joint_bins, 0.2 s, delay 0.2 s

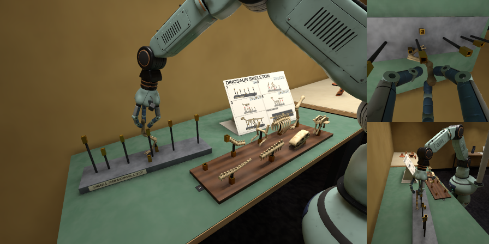R joints -28 33 79 2 44 -25, 555 323 159, 22 21 -95, 60 74 30, 24, tips 0 -20 146, 18 10 146, -17 10 146. Torso joints 284. Base. Camera -64 464 408, 82 -42 -39, -49 -87 -9

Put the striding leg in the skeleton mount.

130 118 135 129 131 125 60 128 128 128 128 128 128 128 128 128 128 128 128 128
